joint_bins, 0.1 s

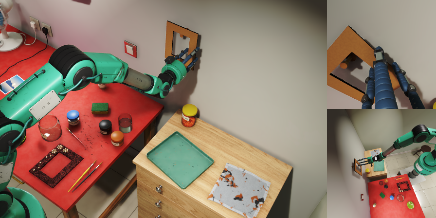R joints 18 27 39 72 -17 -47 11, 1057 -277 522, 99 -11 -3, -11 -99 0, 55. Torso joints 268. Camera -252 -751 1660, 61 28 -74, 46 -89 3

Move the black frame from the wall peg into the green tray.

128 126 128 129 128 129 128 91 128
